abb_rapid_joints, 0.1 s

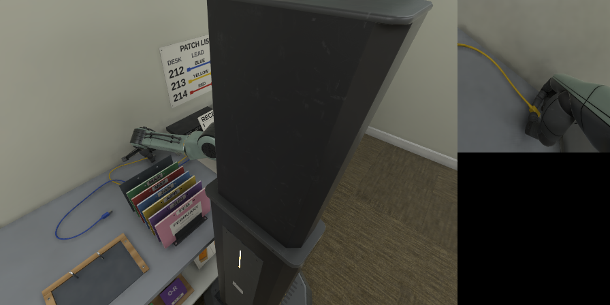R joints -111 36 45 -35 -56 41, -76 684 800, 22 0 -98, 19 98 4, 2, tips 22 39 129, 24 69 130, 8 52 89, -13 48 80. Torso joints 707. Base. Camera -372 -145 1552, 53 51 -67, 69 -72 0
MoveAbsJ [-110.7,35.8,44.8,-35.5,-55.5,41.4], vmax, fine, tool0;
g_MoveTo 1.9;
Set_thumb [21.7,39.4,128.9];
Set_index [24.4,68.7,130.3];
Set_middle [8.3,52.1,89.2];
Set_ring [-13.4,48.2,79.6];
Set_torso [707.5];
Set_base [0.0,0.0,0.0];

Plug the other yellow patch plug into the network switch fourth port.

MoveAbsJ [-110.7,35.8,44.3,-35.6,-55.4,41.6], vmax, fine, tool0;
g_MoveTo 0.0;
Set_thumb [23.7,50.4,122.9];
Set_index [26.4,59.7,124.3];
Set_middle [8.3,52.1,86.2];
Set_ring [-13.4,49.2,76.6];
